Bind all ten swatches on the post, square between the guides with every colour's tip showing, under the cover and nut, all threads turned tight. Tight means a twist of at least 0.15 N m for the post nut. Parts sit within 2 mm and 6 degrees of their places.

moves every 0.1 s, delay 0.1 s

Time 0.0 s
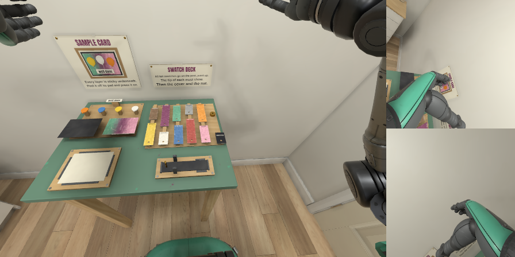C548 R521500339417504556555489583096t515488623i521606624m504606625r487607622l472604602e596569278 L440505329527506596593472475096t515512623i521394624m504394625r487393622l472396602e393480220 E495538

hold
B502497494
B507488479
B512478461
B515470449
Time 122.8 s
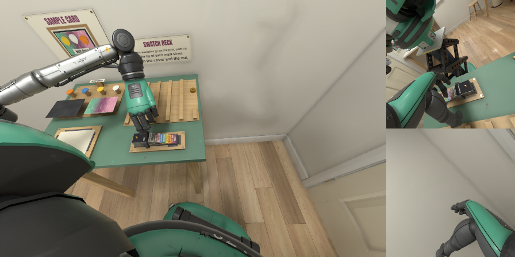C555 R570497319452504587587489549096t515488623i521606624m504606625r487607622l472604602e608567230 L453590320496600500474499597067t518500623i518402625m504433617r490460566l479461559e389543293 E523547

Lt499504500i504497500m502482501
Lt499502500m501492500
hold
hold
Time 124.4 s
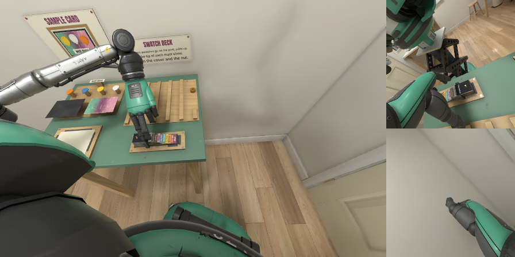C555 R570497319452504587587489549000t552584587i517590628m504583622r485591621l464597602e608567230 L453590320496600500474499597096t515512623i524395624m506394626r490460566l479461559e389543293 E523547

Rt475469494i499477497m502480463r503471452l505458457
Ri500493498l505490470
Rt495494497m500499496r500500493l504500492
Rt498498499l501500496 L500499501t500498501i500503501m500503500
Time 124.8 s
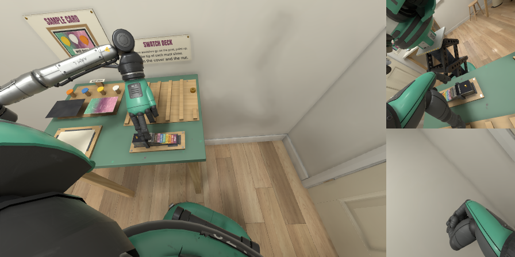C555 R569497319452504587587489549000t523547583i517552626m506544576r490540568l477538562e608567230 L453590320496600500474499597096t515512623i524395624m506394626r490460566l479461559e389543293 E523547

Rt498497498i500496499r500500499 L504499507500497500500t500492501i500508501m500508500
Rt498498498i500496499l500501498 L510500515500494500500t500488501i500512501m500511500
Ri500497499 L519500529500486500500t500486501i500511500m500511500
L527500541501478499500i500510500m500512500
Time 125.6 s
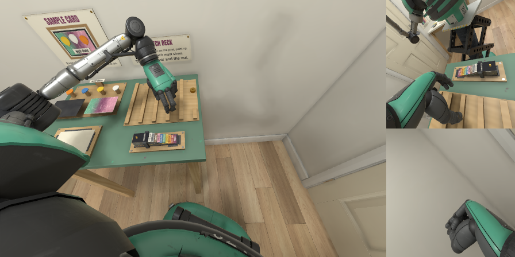C555 R570497319452504587587489549000t521544580i518546624m506544574r490540566l478539560e608567230 L470591346497600498428500569059t515494624i524420626m506419626r490460566l479461559e404553304 E523547

L532500548502461499500t500489500i500505500m500505500
L532500549502462498500t500489500i500505500m500504500
L533503550503464498500t500498499i500503499m500503499r500500499
L532506549503467499500t500496499i500506499m500506499r500500497l500500498
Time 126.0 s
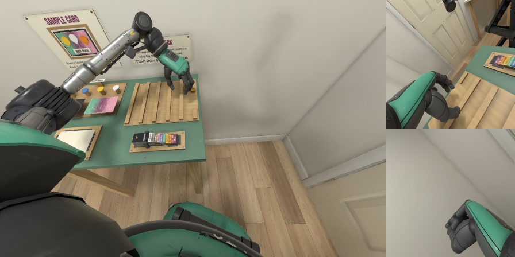C555 R569497319452504587587489549000t521544580i518546624m506544574r490540566l478539560e608567230 L481591363499600498404500529041t515482624i524426626m506426626r490460566l479461559e410554308 E523547

L526513540502474499500t500498500i500501500m500501500r501500500l500500501
L519519529502481499500i500501500m501500500r500500501l500500501
L510521516502489499500t501493500i500502500m500501500r500500499l500500499
L504517506t500500501i500499500m500499500r499500500l501500500
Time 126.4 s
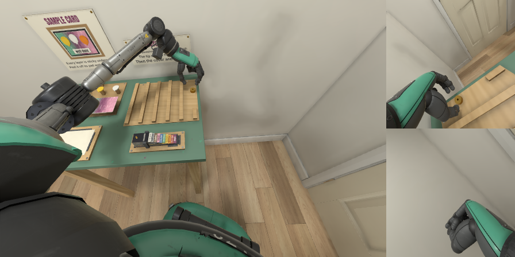C555 R569497319452504587587489549000t521544580i518546624m506544574r490540566l478539560e608567230 L491597378500600499400500497036t515480624i524429625m507429625r490460566l479461560e420556312 E523547

L500510501501499500500t500499500
Lt500502500l500500501
Lr500500501
Li500499500
L500500500
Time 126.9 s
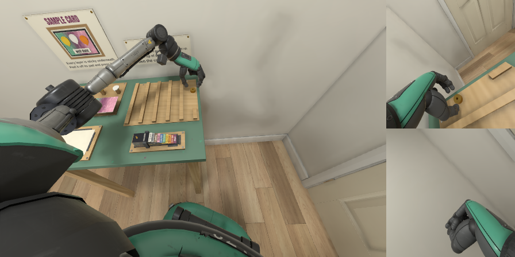C555 R570497319452504587587489549000t521544580i518546624m506544574r490540566l478539560e608567230 L491601379500600500400500495036t515479624i524428625m506428625r490460566l478461559e421558312 E523547

L500503499
L501507499
L501511499
L501513499
L500511499
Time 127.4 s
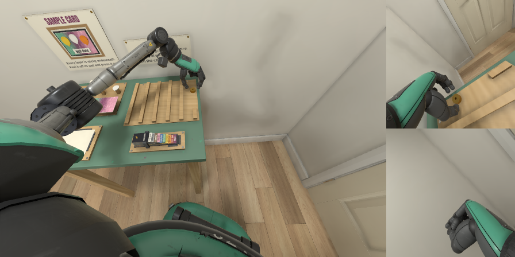C555 R570497319452504587587489549000t521544580i518546624m506544574r490540566l478539560e608567230 L491604379500600500400500495036t515479624i524428625m506428625r490460566l478461560e421559312 E523547

L500507500
L500503500
hold
hold
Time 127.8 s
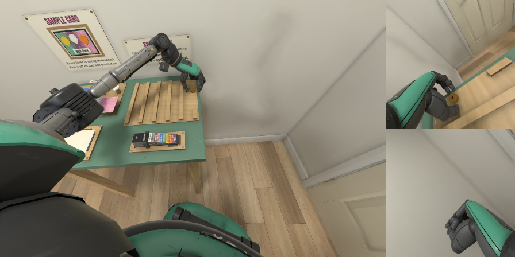C555 R570497319452504587587489549000t521544580i518546624m506544574r490540566l478539560e608567230 L492607378500600500400500495036t515479624i524428625m506428625r490460566l478461560e421560311 E523547

Lt500497500i500502500m500502500
Lt500492500i500508500m500508500
Lt500488500i500512500m500512500
Lt500499500i500501500m500501500
Lt500494499i499502499m500502499r500500499l501500499
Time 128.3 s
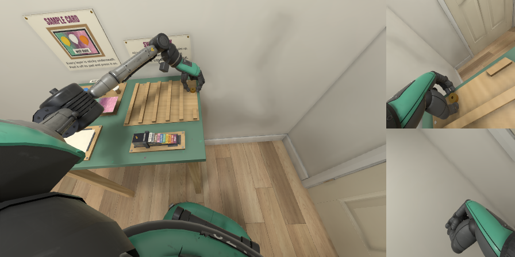C555 R570497319452504587587489549000t521544580i518546624m506544574r490540566l478539560e608567230 L492607378500600500400500495023t515472624i524434625m506435625r490460566l478461560e421560311 E523547

Lt501491497i499503499m500503498r500500497l501500497
L500498500t501488497i499506499m500506498
L500492500r500500497
L500483499m500506498r500500497l501499497
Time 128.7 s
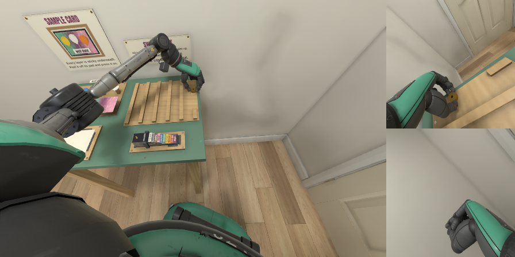C555 R570497319452504587587489549000t521544580i518546624m506544574r490540566l478539560e608567230 L491607378500600500400500495018t516469624i523436625m506435625r490460563l479461557e421560312 E523547

L498470497t500491498
L495462494r500500497
L489464485r500499497l500500498
L482474475
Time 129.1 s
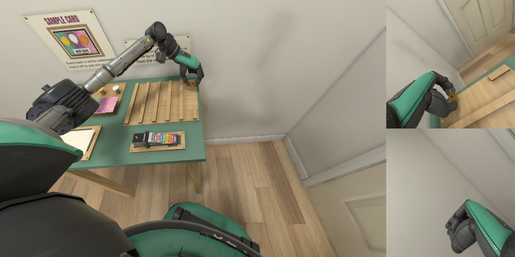C555 R569497319452504587587489549000t521544580i518546624m506544574r490540566l478539560e608567230 L491596377500600501400500495018t515469624i523436625m507436625r490460561l479460554e419557312 E523547

L473487464r500499497l500500498
L467496457499501500500
L464501454
L464502453r500499499l500499499
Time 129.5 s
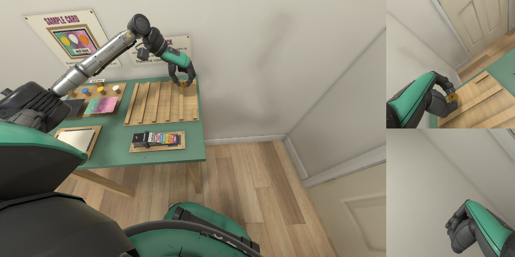C555 R570497319451504587587489549000t521544580i518546624m506544574r490540566l478539560e608567230 L481589365500600501400500495018t515469624i523436625m507436625r490459557l479460552e403553304 E523547

L465501452
L465501452
L465501453r499499499l500499499
L465502453e481426457
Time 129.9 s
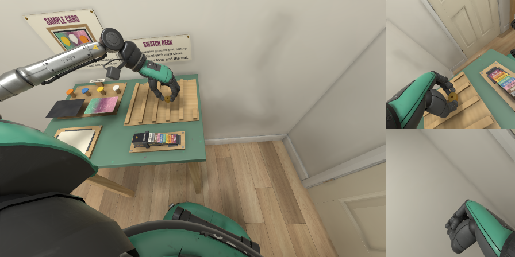C555 R570497319451504587587489549000t521544580i518546624m506544574r490540566l478539560e608567230 L467589346500600501400500496018t515469624i523436625m507436625r490458557l478459551e385537288 E523547

L465502453e490433455
L465501454499500499500
L468501459
L473501465
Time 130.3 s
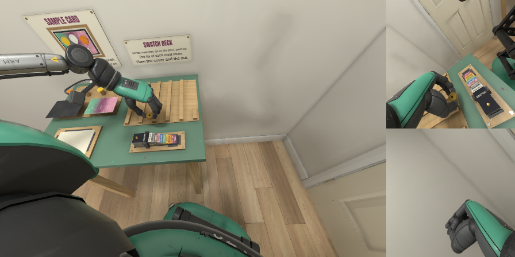C555 R570497319451504587587489549000t521544580i518546624m506544574r490540566l478539560e608567230 L451590325500600501400500496018t515469624i523436625m507436625r490458556l478458551e379506265 E523547

L480501475
L488500485
L494500493
hold
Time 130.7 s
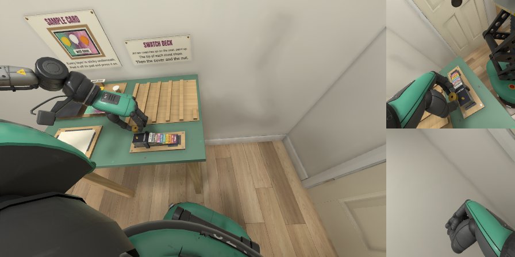C555 R570497319451504587587489549000t521544580i518546624m506544574r490540566l478539560e608567230 L444590316500600501400500496018t515469624i523436625m507436625r490458556l478458551e380501257 E523547

hold
hold
R498494500501499499500 L500503498499501500500
R495490499501497498500 L500505495498501500500
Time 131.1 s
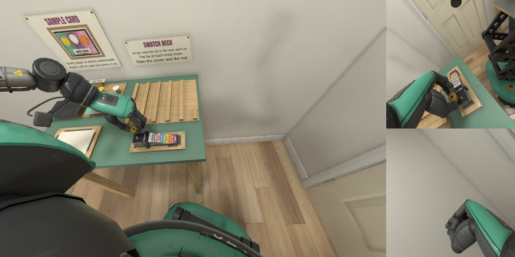C555 R570497319451504587587489549000t521544580i518546624m506544574r490540566l478539560e608567230 L444590315500600500400500496018t515469624i523436625m507436625r490458556l478458551e380501257 E523547

R488495499502496496500 L499507494498500499500
R480504499503494495500 L499507494
R471519500506490492500 L500506496
R464531500508486488500e495523472 L500504497
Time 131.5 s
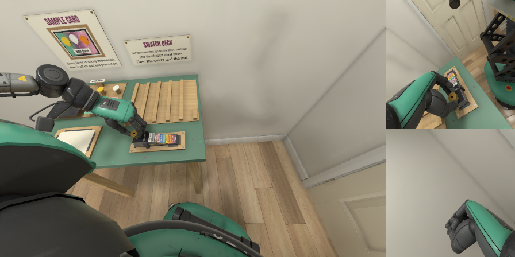C555 R563497319446504584582483554000t521544580i518546624m506544574r490540566l478539560e608567231 L444593313501600498400501496018t515469624i523436625m507436625r490458556l478458551e380502257 E523547

R460540500510482484500e497521461 L500504499499500500500
R457543500512479481500e500512460 L500504500
R455544500513476479500 L500503500
R455544501514474478500 L500503500500501500500
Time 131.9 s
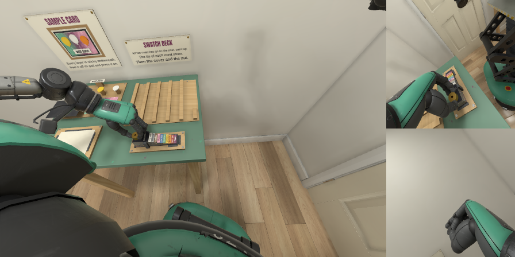C555 R543515318425509565554453570000t521544580i518546624m506544574r490540566l478539560e607575215 L444595313501600497400501496018t515469624i523436625m507436625r490458556l478458551e379502259 E523547

R458541501514474479500 L500502500500505500500
R462537501513475480500 L500501500500510500500
R466534502512477481500 L500501500500519500500
R469531502512479481500e518448527 L500501500500528501500
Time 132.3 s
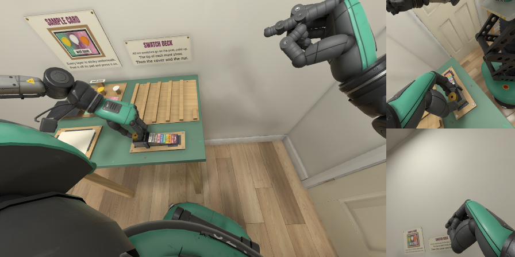C555 R528530317412520542518432571000t521544580i518546624m506544574r490540566l478539560e613565215 L444596313501600497400501506018t515469624i523436625m507436624r490458556l478458551e379504260 E523547

R468531502512479481500e508456535 L500501500501538501500
R463534502513476479500e499463544 L501501500500549500500t502491497i500505498m499504499r500499500
R459537502514474477500 L501501500500559500500
R456540502514474476500 L500501500500563501500
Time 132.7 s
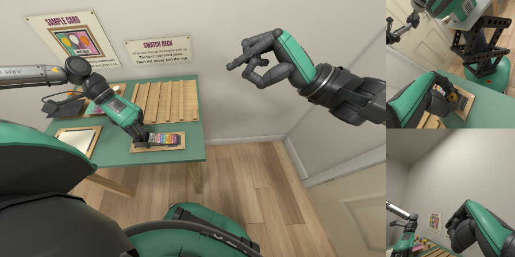C555 R514544317410539519478421556000t521544580i518546624m506544574r490540566l478539560e617548229 L444596313499600498419501559018t516470624i524437625m506437624r490457556l478458551e378513270 E523547

R455540501514474476500 L500501500500564501500
R453540500514474477500 L500500499500564501500t500490498
R455538499513477479500 L500500500500559501500
R464531499510483484500 L500500500501546501500e517528521
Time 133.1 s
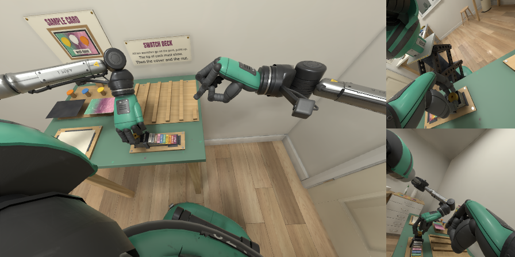C555 R496562316424565498437426525000t521544580i518546624m506544574r490540566l478539560e607538251 L444596312498600499495501600018t517470624i524437624m505437624r490457556l478458551e383534286 E523547

R475522499507488489500 L500500499500534501500
R481517499506491492500 L500500499500528501500e509502512
R481517499505492492500 L500500499500526501500e507491512
R480518499505492493500 L499500500501527501500t499490497i499504499e506483512
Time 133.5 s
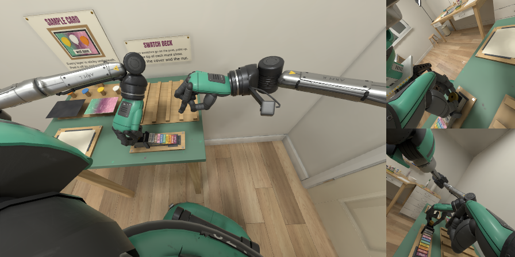C555 R486572315436576493424436505000t521544580i518546624m506544574r490540566l478539560e596535264 L444596312498600500541501591018t517470624i524437624m505437624r490457556l478458551e388542293 E523547

R480522499505492493500 L499500499500528501500t498494498i499502500m501501500e506482511
R481524499505492493500 L499500499500530501500e506482510
R481524499505493493500 L499500499500530501500l500500501e505483508
R480528498504493494500 L499500499500527501500t499493498
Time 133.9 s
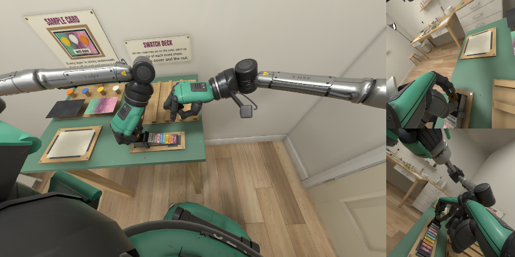C555 R479581315445583491418444492000t521544580i518546624m506544574r490540566l478539560e586534270 L444596312498600502574500567019t515470624i523437625m506436625r490457556l478458551e391534297 E523547

R479534499503495495500 L499500499500516500500e502493502
R479541499502497496500 Lt500492498i500503499l501500500
R482535499 Lt500491498m500503499
R488526499 Lt500490498i499504499
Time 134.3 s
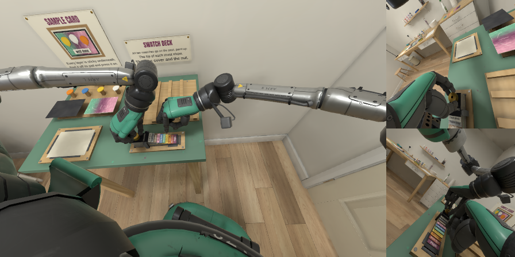C555 R471596314451587490415450484000t521544580i518546624m506544574r490540566l478539560e576539275 L444596312498600502586500551018t515470624i524437625m506436625r490457556l478458551e392531298 E523547

R494516500
R498511500 Lt500489497
R500507500
R500505499 Lm500503499
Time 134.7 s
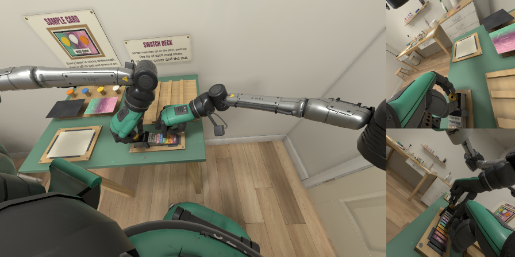C555 R468603314451587491415450484000t521544580i518546624m506544574r490540566l478539560e572544275 L444596312498600502586500552018t515470624i523437625m506437625r490457556l478458551e392531298 E523547

hold
hold
Ri500502501
Ri500503501
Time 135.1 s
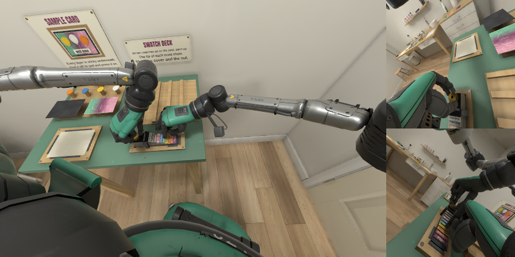C555 R468603314451587491415450484000t521544580i517546624m506544574r490540566l478539560e572545275 L444596312498600502586500552018t515470624i523437625m506437625r490457556l478458551e392531298 E523547

hold
Ri499502501
Ri499501500
hold
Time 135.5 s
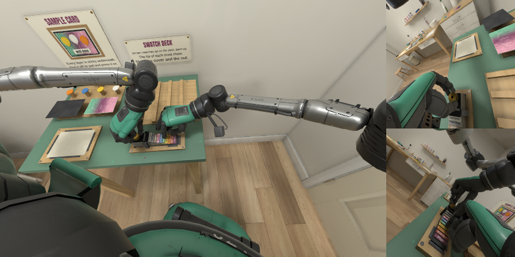C555 R469603314451587491415450484000t521544580i517548625m506544574r490540566l478539560e572544275 L444596312498600502586500552018t515470624i523437625m506437625r490457556l478458551e392531298 E523547

hold
Ri499503501
hold
Lt500490497i500503499
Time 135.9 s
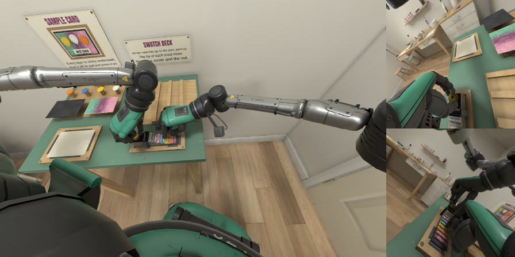C555 R468603314451587491415450484000t521544580i517548624m506544574r490540566l478539560e572545275 L444596312498600502586500552018t515470624i523437625m506437625r490457556l478458551e392531298 E523547

R500502500 L499500500499502500500t500495499i500502500m500501500
R499503500 L500500500498505499500t500501500i499500500m500499500
L500500500498490498500t500501500i500499500
L500501501499463498500t500502500i500498500m500498500
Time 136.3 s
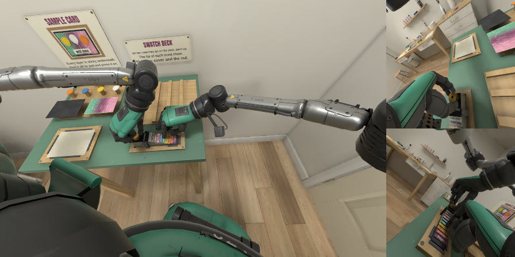C555 R469603315451586491415450484000t521544580i517549625m506544574r490540566l478539560e571545276 L444596312500600500585500553021t516472624i523436625m506436625r490457556l478458551e392531298 E523547

Ri499500500 L499501501500443499500i500498500m500498500
L499500501500437499500t500501500
Ri500499500 L499499500500437499500t500501500
L499500500500436499500i500499500m500499500r500502503l501502502
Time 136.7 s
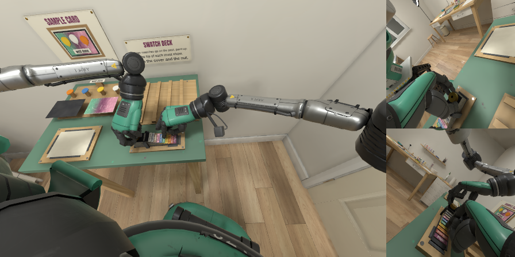C555 R469603314451586491415450484000t521544580i517549625m506544574r490540566l478539560e571545275 L444596312500600500528500596024t515473624i523434625m506434625r490457556l478458551e388532294 E523547

L499500500500436499500m500499500r500503504l500501503
L499500500500436499500m500499500r500502507l501502506
R500503499 L500500500500436499500i501499500e478502446
L500500500500436499500i501500500r500500504l501501505
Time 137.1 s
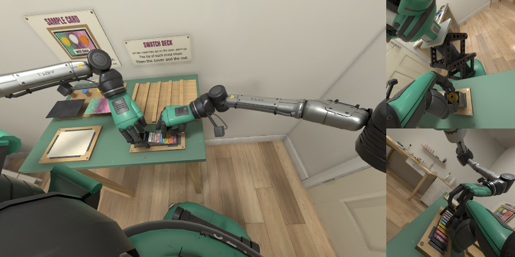C555 R469603314451586491415450484000t521544580i517548625m506544574r490540566l478539560e572545275 L444596312499600500443500582025t515473624i523433625m506433625r490460562l479460556e379531279 E523547

L500500500501437499500t500496500i500504500m500504500r500500504e486504436
L500499499501437499500
Ri500498499 L501499499501452498500t500496500i500504500m500504500l500500501
L500501498500476499500i500501500m500499500
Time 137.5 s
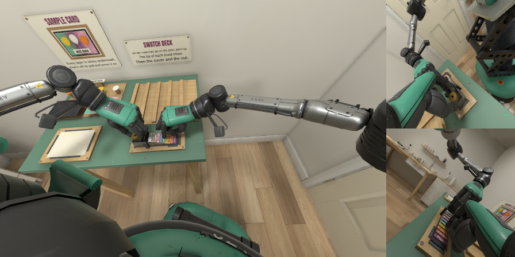C555 R469603315451586491415450484000t521544580i517549625m506544574r490540566l478539560e572545276 L444596313500600499400500508021t515471624i524436626m506436625r490460566l479461559e374532255 E523547

Ri500497499 L500501501501509500500t501494498i500502499m500502499r500500498l500500498
Ri500501500 L500501501501538500500t501489497i499504499m500504498r500500497e502507536
Ri500500501 L500500501501557500500t501490497l501500497
Ri500497499 L501499501500563500500t500490497i499505498m500505498r500500497l501499497
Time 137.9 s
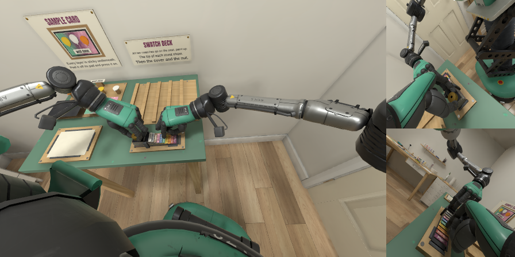C555 R469603314451586491415450484000t521544580i517549625m506544574r490540566l478539560e572545276 L444596312500600500404500529018t516470624i524437625m506436625r490460564l479461558e374531254 E523547

Ri501495499 L501499501500564501500r500500497
Ri500497499 L501499501500564501500l500500498
L501499500500564501500t499490498r500500497l500500498
L501499500500564501500
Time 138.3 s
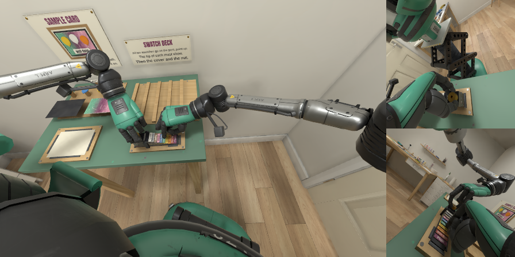C555 R469603314451586491415450484000t521544580i517548625m506544574r490540566l478539560e572545275 L444596312500600500461500592018t517470624i524437625m506436625r490460561l479460555e379531278 E523547

L501499500500564501500t498490497i499504499r500499497l500499498
L501499500500564501500e520498531
L501499500500564501500
L500499500500563501500r500499498l500500499
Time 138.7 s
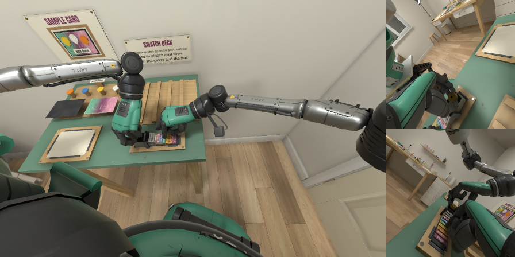C555 R469603314451586491415450484000t521544580i517548625m506544574r490540566l478539560e572545275 L444596312501600500546499589018t517470624i523437625m506436625r490459558l478459553e388532293 E523547

L500499499500550501500t499496499i500502499m500502499r500500499
L500498499500529501500t500501500i501500500m500501500r500500501l500500501
L500499499500497501500i500499500m500499500l500500501
L500499500500465500500t500501500i500498500m500498500r500500501
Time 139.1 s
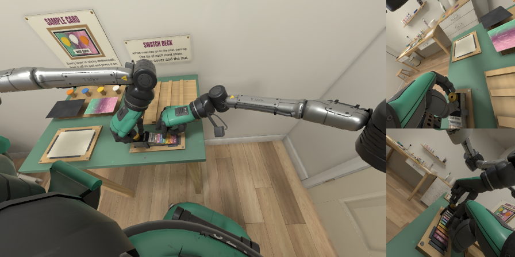C555 R469603314451586491415450484000t521544580i517548625m506544574r490540566l478539560e572545275 L444596312500600500587500550020t517471624i524436625m506436625r490459558l478459553e391532298 E523547

L500500501500444500500t500501500m500498500
L500500501500437499500
L499500500500436499500
L499500500500436499500t500501500
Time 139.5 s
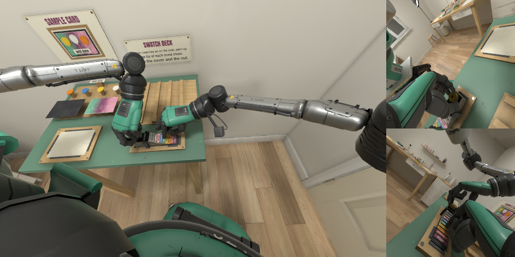C555 R469603314451586491415450484000t521544580i517548625m506544574r490540566l478539560e572545275 L444596312500600500529500596023t517472624i524435625m506434625r490459558l478459553e388532294 E523547

L499500500500436499500t499501500i500499500m500499500r500501503l500500502
Re499502500 L499500500500436499500r500502503e477500453
L499500500500436499500r500502503l501502503
L500500500500436499500t499500500i500498500r500500505l501501504
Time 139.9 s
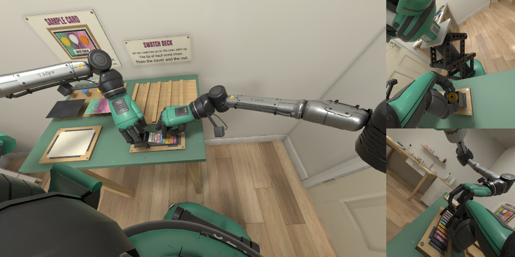C555 R469603314451586491415450484000t521544580i517548625m506544574r490540566l478539560e572545275 L444596313499600500443500582025t516473624i524434625m506433625r490460561l478459555e380531279 E523547

L499500499500436499500t499496500i500503500m500504500r500499505l501501505e486502435
L500500499501436499500
L501500499501451499500t500496500m500504500
L500500500501476499500t500501500i500503500m500499500
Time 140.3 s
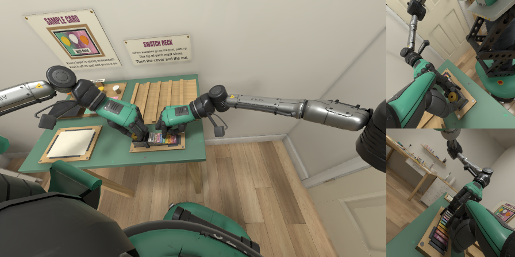C555 R469603314451586491415450484000t521544580i517548625m506544574r490540566l478539560e572545276 L444596312500600500400500502020t515471624i524436625m507436625r490460566l479461560e373531250 E523547

L500500501501509500500t501496499i500499500m500501499r500500499l500500499
L500500501500539500500t502491498i499501500m500504499r500500497l500500497e501507537
L500500501500557500500
L501500501500562500500t500492498r500500497l501500497
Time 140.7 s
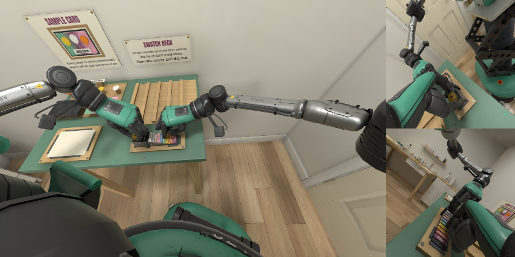C555 R469603314451587491415450484000t521544580i517548625m506544574r490540566l478539560e572545275 L444596312500600500408500540019t517470624i523436625m507436625r490460564l479461558e374532260 E523547

L501500501500563501500t498492498i500503499m500504498r500500497l501499498
L501499500500564501500t498491497r500500497l501499498
L501499500500564501500i500504499m500505498r500500497l500500498
L501500500500564501500t498489497r500500497l500500498
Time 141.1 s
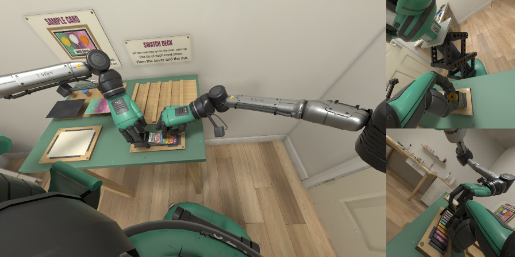C555 R469603314451586491415450484000t521544580i517548625m506544574r490540566l478539560e572545275 L444596312500600500461500592018t517470624i524436625m507436625r490460561l479460555e379531278 E523547

L500499500500563501500l500500498
L500499500500563501500r500499497l500499498e521498531
L500499500500564501500
L500499499500564501500
